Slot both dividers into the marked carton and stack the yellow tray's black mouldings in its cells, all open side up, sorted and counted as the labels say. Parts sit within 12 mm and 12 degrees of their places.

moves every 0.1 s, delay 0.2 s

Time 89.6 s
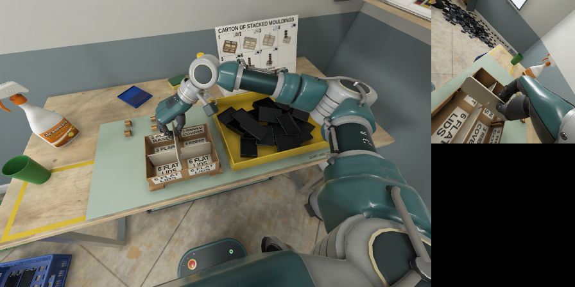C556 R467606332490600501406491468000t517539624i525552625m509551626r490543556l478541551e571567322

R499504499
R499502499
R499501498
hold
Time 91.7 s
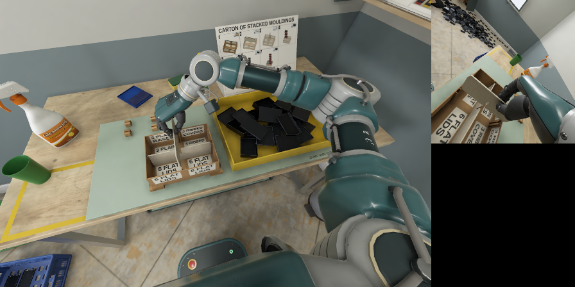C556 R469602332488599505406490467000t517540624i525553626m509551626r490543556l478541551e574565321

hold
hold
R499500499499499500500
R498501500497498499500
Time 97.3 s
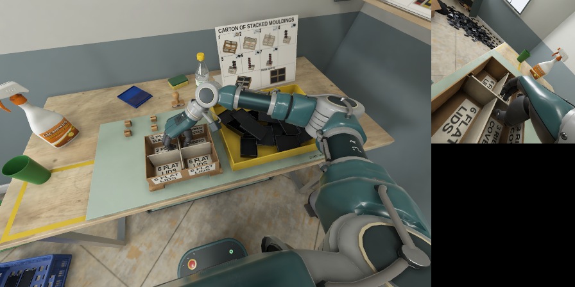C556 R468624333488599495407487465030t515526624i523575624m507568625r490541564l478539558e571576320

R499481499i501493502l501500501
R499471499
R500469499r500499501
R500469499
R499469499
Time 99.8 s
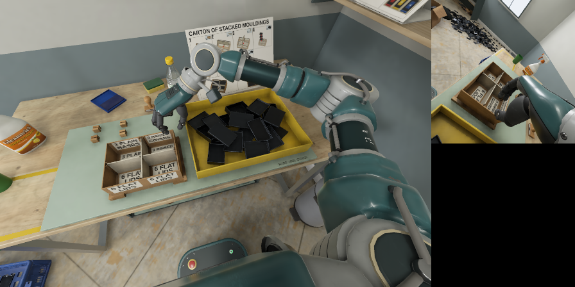C556 R468599333488599495407487465027t515526624i524567626m507568625r490540566l479539560e570564322

hold
hold
hold
hold
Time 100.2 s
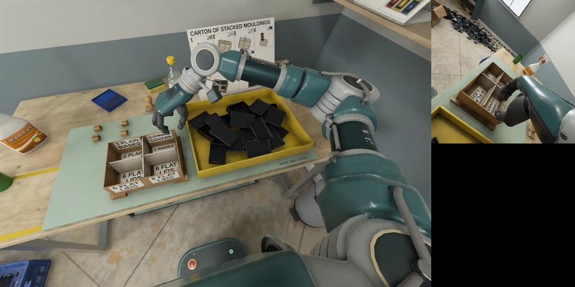C556 R468599333488599495407487465027t515526624i524567626m507568625r490540566l479539560e571565322

hold
hold
Rt500498501i500504501m499498499
Rt499487502i498515502m499486490
Rt500474501i497528501m499476471
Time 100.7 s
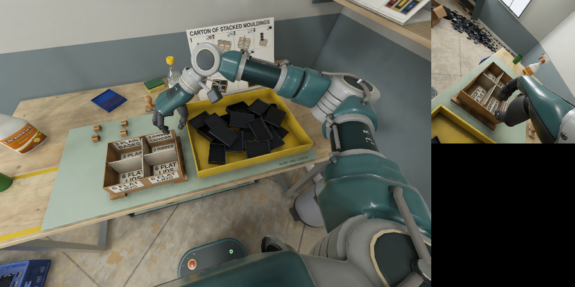C556 R468599333488599495407487465027t515526625i524568626m506567625r490540566l479539560e571565322

Rt500468498i494530498m500480462
Rt500473497i494523496m501491463
Ri495512496m501498480
Ri497505498m500498491
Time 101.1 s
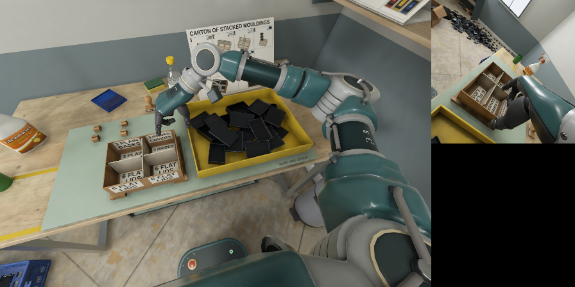C556 R468599333488599495407487465063t515494625i518601626m506544586r490540566l479539560e571565322

Rm500500495
hold
Rm500501498
Re501489501
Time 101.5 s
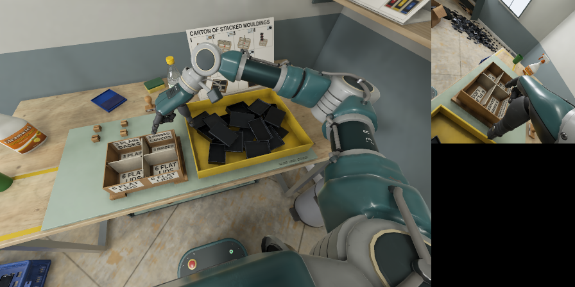C556 R468599333488599495407487465072t515488623i515606624m506543574r490540566l479539560e571565322

Re504477501
Re504470501
Re502471501
hold
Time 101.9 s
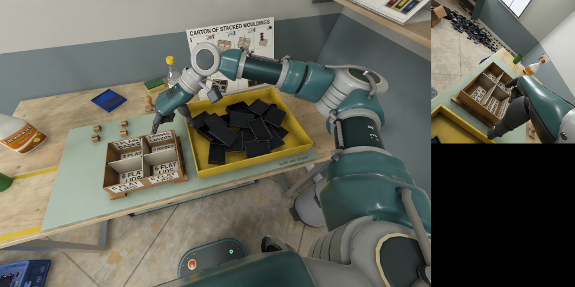C556 R468598333488599495407487465072t515488623i515606624m506544574r490540566l479539560e572557323

R500499499
hold
R500500499
hold
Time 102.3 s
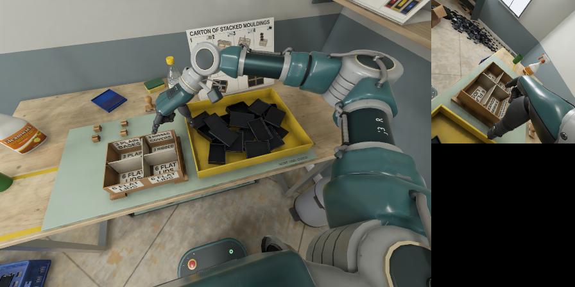C556 R469599333488599495407487465072t515488623i515606624m506544574r490540566l479539560e572553323

hold
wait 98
R519501512499513499500t500509502i500490502
R538504525497527498500t500514502i500484502
R551505533496535498500t500515501i500483501e546492474
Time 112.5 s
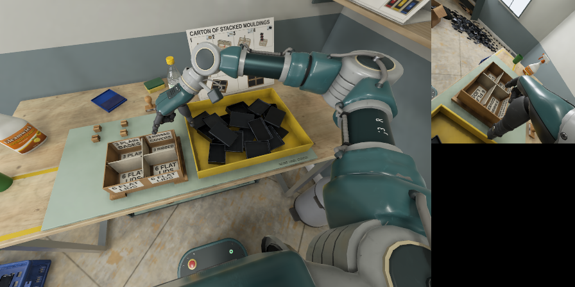C556 R471599334488599495405487470070t515489623i515604624m506544574r490540566l479539560e575553322

R550505532496535498500t500511500i500488500
R548504532496535497500t500509500i500496500
R548504532496535497500t500504500i500496500
R548504533496535497500t500504500
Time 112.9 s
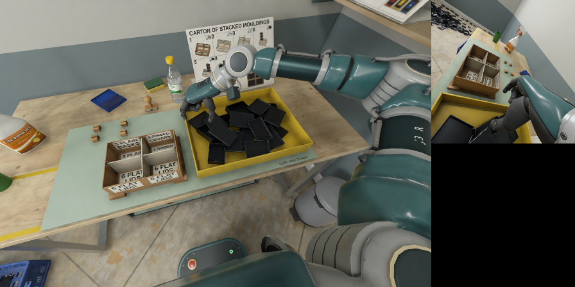C556 R493601349489599494404491525043t515507625i515586625m506544574r490540566l479539560e591550311

R549504532496535497500i500496500e522495479
R549505532496535497500t501511499i501488499m500500497r500500498l500500498e519495481
R548504532497535497500t500501500i499500500m501500500r500500501l500499500e515497484
R548505532497535497500i500503500m500500501r500500501e511500488
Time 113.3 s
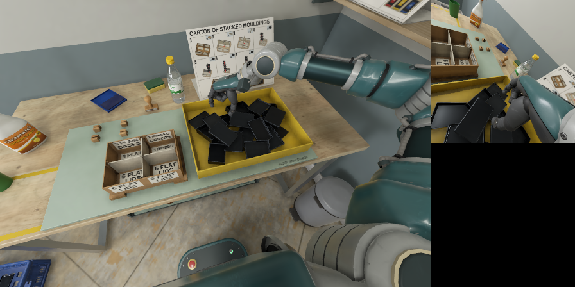C556 R510603361489599493422496563036t515511625i515581625m506544574r490540566l479539559e600549303

R548504532497535496500r500500501l500500501e507500492
R548504532496535496500i500502500e503497496
R548504532496535496500
R547504532497535496500
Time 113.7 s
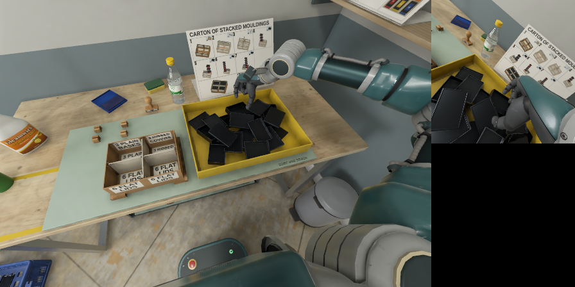C556 R530606374490599492461503592038t515510625i515583625m506544575r490540566l479539559e603548299

R545506530497534496500
R537514525497530496500
R528519518498525497500
R514515509499515498500
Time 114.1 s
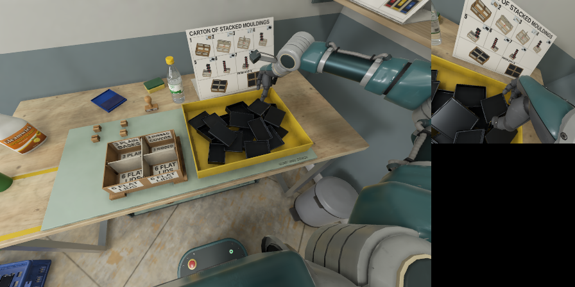C556 R550610387490599491511510599038t515510625i515583625m506544575r490540566l479539560e602548301

R505507502
R499500499500501499500
hold
hold
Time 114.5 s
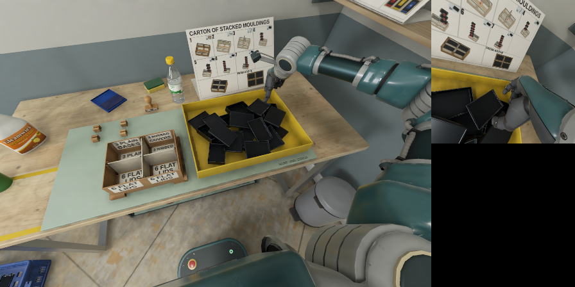C556 R553613389490599492520510597038t515510625i515583625m506544575r490540566l479539560e600549302

R497499487503487501500
R496499474506474503500e523503473
R498500465508467504500
R497499465508466503500
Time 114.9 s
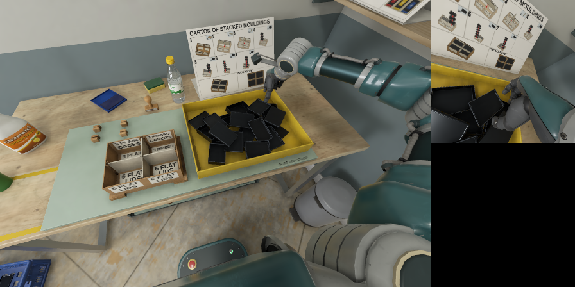C556 R552613383490599495498505600038t515510625i515583625m506544575r490540566l479539560e605549298

R495501466508465502500
R494500468509465502500
R495500467509466502500
R496499466509466502500
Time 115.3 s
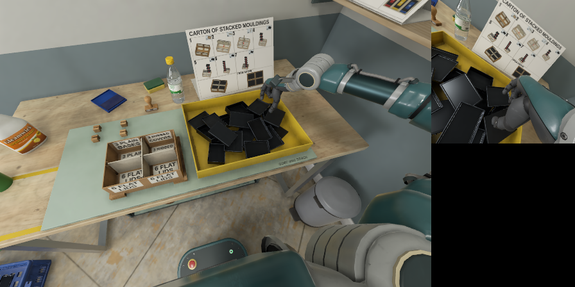C556 R550613372489599501458494590038t515510625i515583625m506544575r490540566l479539560e613552285

R496500466509466501500
R496500467509466500500
R495500467509466499500
R495499467509465498500
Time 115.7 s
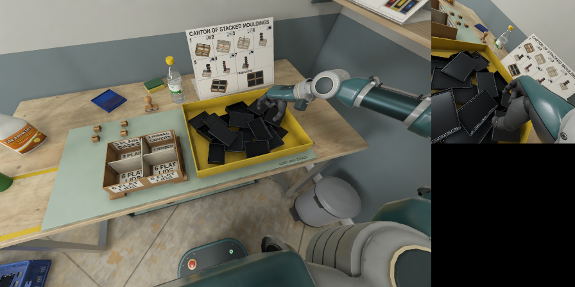C555 R549613360486599509422484561038t515510625i515583625m506544575r490540566l479539560e617554276

R495499466510465498500
R495500466510466498500
R495500466510466497500
R495500467510466496500
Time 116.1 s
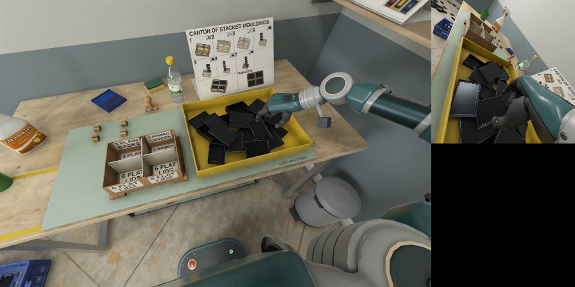C555 R546613345483597517402481510038t515510625i515583625m506544575r490540566l479539560e619554271

R496499467510467495500
R496501468510467494500
R496504470510468494500
R496508475509470494500
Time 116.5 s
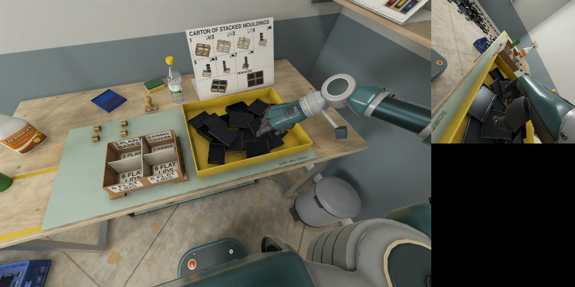C555 R545613335481596523406489469038t515510625i515583625m506544575r490540566l479539560e619554269

R498507484506481496500
R499503493
hold
hold
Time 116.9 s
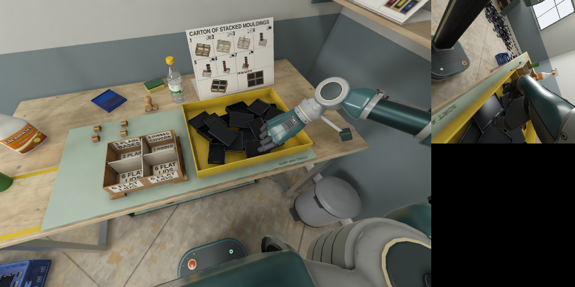C555 R544616328480594526417498444038t515510625i515583625m506544575r490540566l479539560e619554270

R499499499500500500500
R496505501500501498500
R491515504501504495500
R488524507501505494500
R489527508501504495500
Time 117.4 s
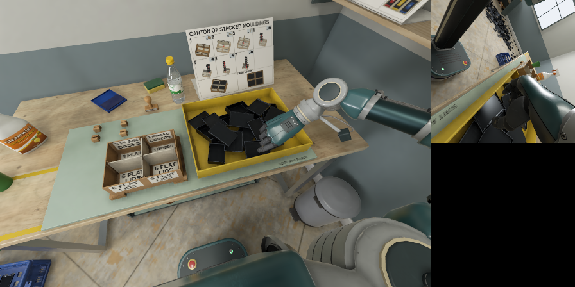C555 R543618329483595527416501445038t515510625i515583625m506544575r490540566l479539560e618554272

R492523506501503497500
R496516503
R498508501
R499503500
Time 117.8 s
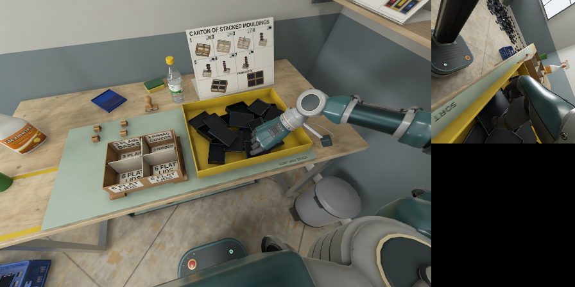C556 R540628332489595528414505449038t515510625i515583625m506544575r490540566l479539560e616555278

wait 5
R499499499
hold
hold
R499500499
R499501499
hold
hold
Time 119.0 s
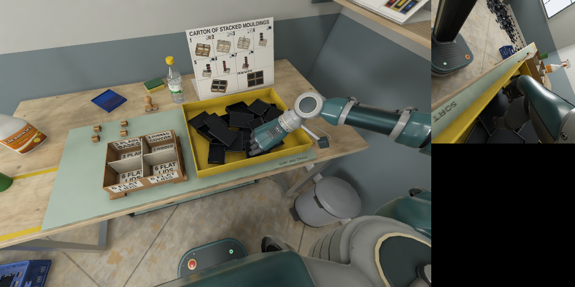C555 R540629332489595528414505449038t515510625i515583625m506544575r490540566l479539560e616556279

hold
R499500499
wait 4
R499500499
hold
hold
hold
Rt498491500i503507500
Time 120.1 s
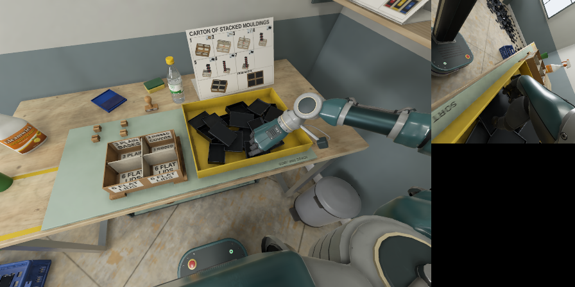C556 R540629332489595528414505449038t515510625i515583625m506544575r490540566l479539560e616556279

Ri503508500
Rt498491500i503508500
Rt499492500i504507500
Ri503506500
Ri502505500
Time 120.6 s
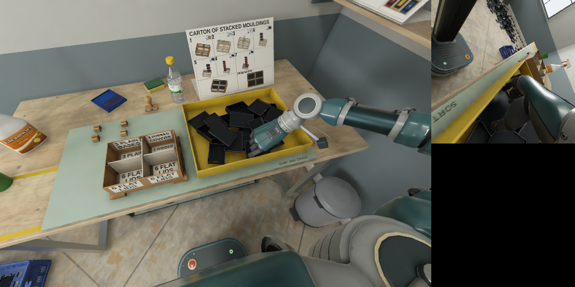C556 R540629332489595528414505449054t513499625i519592625m506544575r490540566l479539560e616556279

Ri501505499
Ri502507499
Ri502508498
Ri502508498
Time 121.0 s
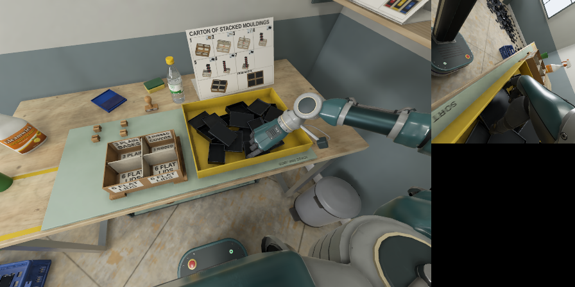C556 R540629333489595528414505449060t512496625i521599625m506544575r490540566l479539560e616556279

Ri502507498
Ri502504499
Ri502502500
Ri502508497
hold
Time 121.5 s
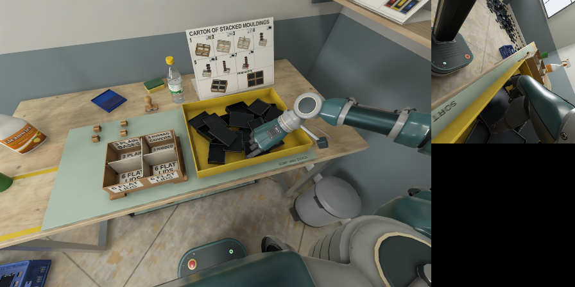C556 R540629333489595528414505450064t512496625i522606624m506544575r490540566l479539560e616556279

Ri501506498
Ri502506497
Ri502505498
Ri502503498
Ri503504498
hold
Ri504506497
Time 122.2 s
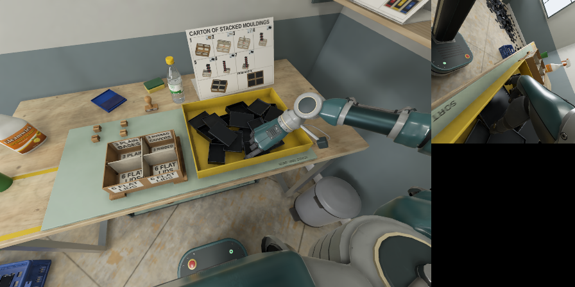C556 R540629333489595528414505450066t512496625i522611621m506544575r490540566l479539560e616556279

R499500497500499499500i504508497
Ri505507497
Ri505506497
Ri505505497
Ri503505498
Ri503505498
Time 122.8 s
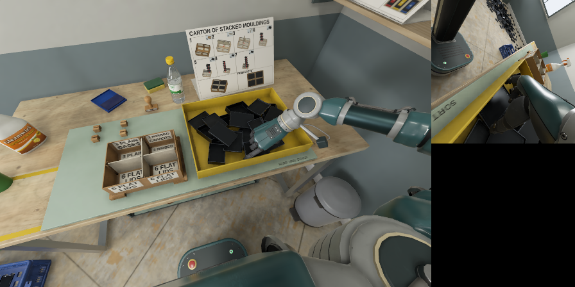C556 R540629333490595528413506450068t512496625i523614620m506544575r490540566l479539560e616556279

Rt502500500i492479506
Rt503506500i493472506
Rt502509499i494474504
Rt501509499i498485500
R500498499t500509500i499496500
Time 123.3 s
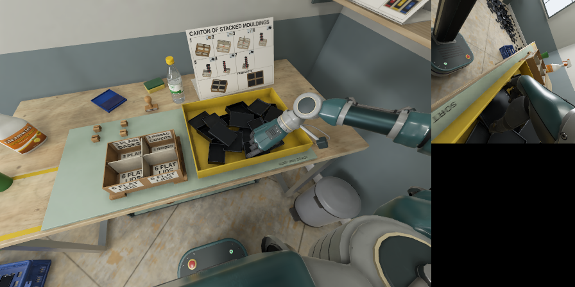C555 R540629333490595528414506449048t515503625i515587625m506544575r490540566l479539560e616556279

R500492497t500505500i500497500
R501485495t500504500i500496500m500500499
R501481494t501508500i501491500m500500498r500500498l500500499
R501479494500501500500t500501500i500498500m500500499r500501500l501500500
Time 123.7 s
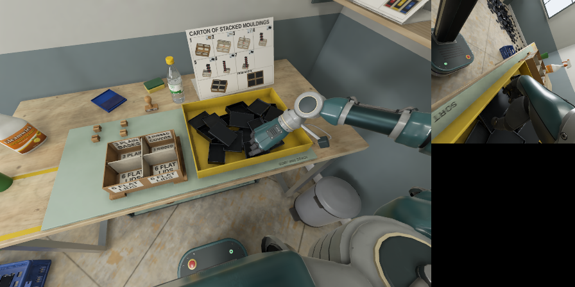C556 R540626332490595528414506449039t515509624i515583625m506544575r490540566l479539560e616555278

R500472498499505502500i500503500r500500501
R500468503497511503500m500500501r500500501l500500501
R502475513494521505500
R504488522492529507500
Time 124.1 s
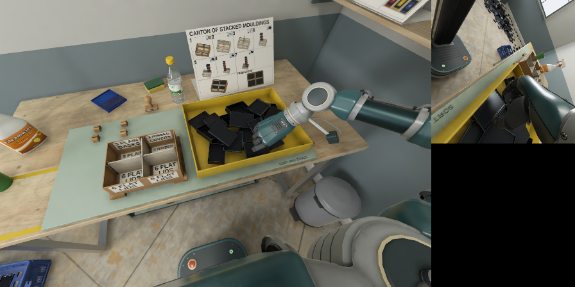C555 R541616331489596527411503455037t515511625i515582625m506544574r490540566l479539560e618554274

R505497529491534508500
R505499532492535508500
R505499532492535507500
R505499532492534506500
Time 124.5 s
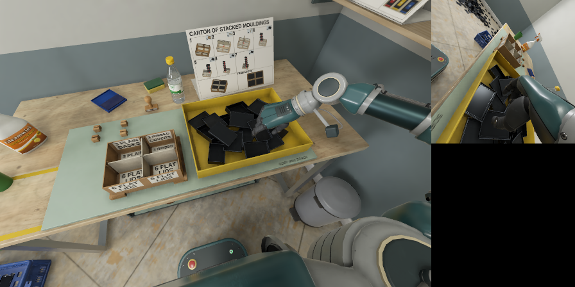C555 R543613342490598520401490498038t515510624i515583625m506544574r490540566l478539560e618554273

R505499532492535505500
R505499532492535504500
R505499532492535504500
R505499532492535503500
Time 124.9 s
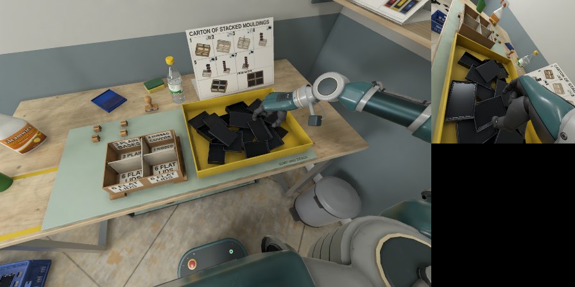C556 R546613357490599511415486551038t515510624i515583625m506544574r490540566l478539560e617554275

R505499532492535502500e493498518
R504498532492536501500e491497521
R504498532492536500500e489497524
R505499532492536499500e486498527
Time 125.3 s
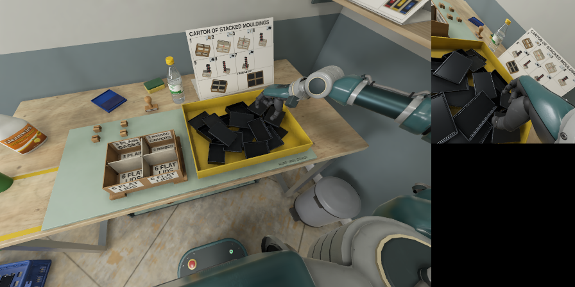C556 R548614368490599503445491583038t515510624i515583625m506544574r490540566l478539560e614555282

R505499533493535499500e482497530
R505498533493535498500
R505499532492535497500
R505498529493533497500
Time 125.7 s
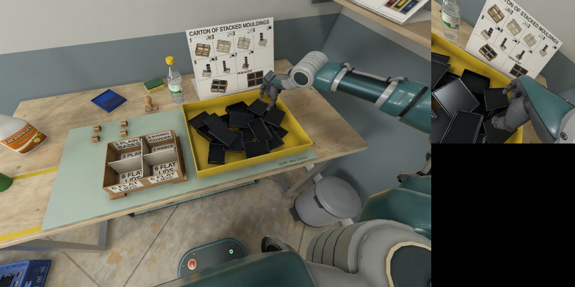C556 R550613381490599496490503599038t515510624i515583625m506544574r490540566l478539560e608553294

R503499517496521497500
R501498505498508498500
hold
R499499498
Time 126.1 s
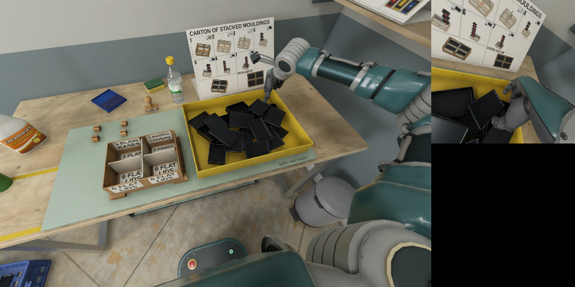C556 R552613389490599491521511597038t515510624i515583625m506544574r490540566l478539560e601553302

hold
hold
hold
R499500499
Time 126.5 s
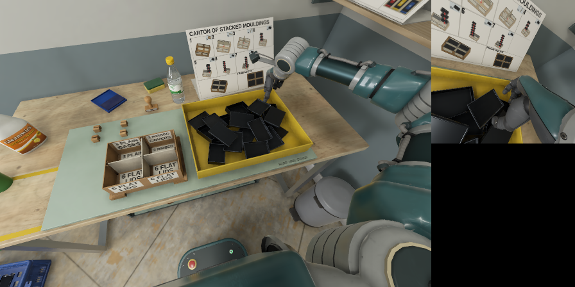C556 R552613389491599491520511597038t515510624i515583625m506544574r490540566l478539560e600553302

hold
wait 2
R495511500
R492522501501501501500
R491530500
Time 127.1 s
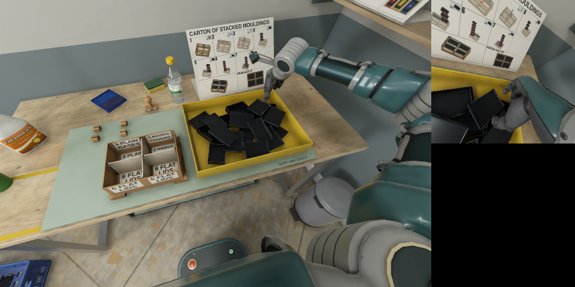C556 R552614389491599491520511597038t515510624i515583625m506544574r490540566l478539560e600553303

R493528499e494507506
R495521498
R497512499
R499505498
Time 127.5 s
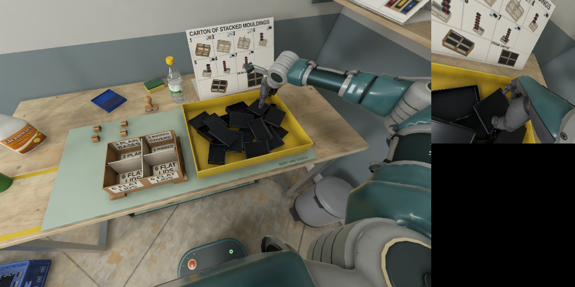C556 R549626389490599492521510597038t515510624i515583625m506544574r490540566l478539560e598556305

hold
hold
hold
hold
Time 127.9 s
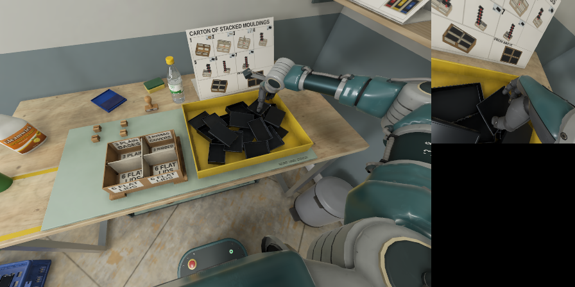C556 R549627389490599492521510597038t515510624i515583625m506544574r490540566l478539560e597556305

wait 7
Rt498491500i503507500
Ri503508500
Ri503508500
Rt499493500i504507500
Rt499494500i503506500
Rt499495500i502505500
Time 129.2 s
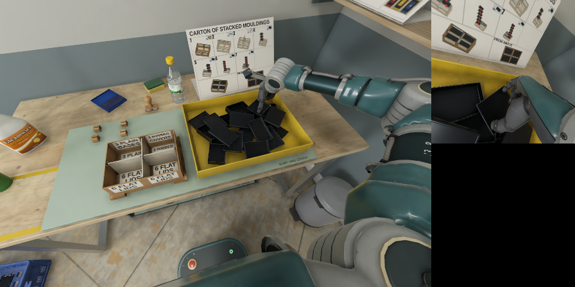C556 R549627389490599492521510597051t513502625i518592625m506544574r490540566l478539560e597556305

Ri501505499
Rt499495499i501508498
Rt499492498i502508498
Rt499489497i502508498
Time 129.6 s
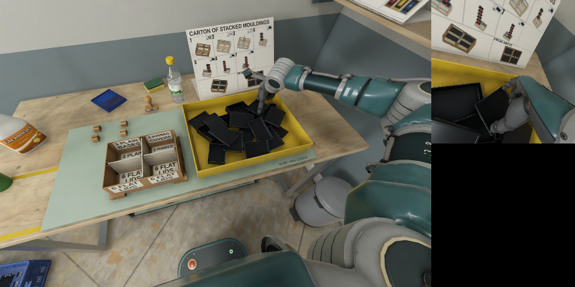C556 R549627389490599492521510597056t512499625i521596625m506544574r490540566l478539560e598556305

hold
Rt500489497
Rt500489497i500508498
Rt499486497i500506499
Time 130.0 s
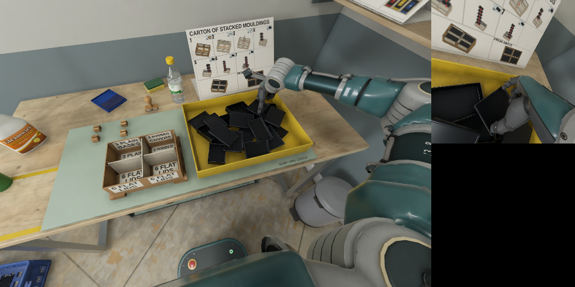C556 R549627389490599492521510597057t512498624i522595625m506544574r490540566l478539560e597556305

Rt499487497i500507499
Rt499490498
Rt500491498i501508499
Rt501493498i502508499
Rt501493498
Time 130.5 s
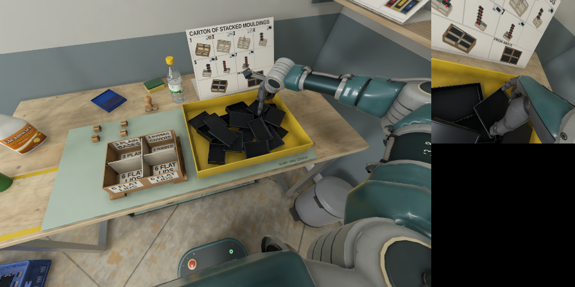C556 R549627389490599492521510597058t512495625i521592626m506544574r490540566l478539560e597556305

Rt501493498i502508499
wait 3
R500496499
R500494499
R500494499
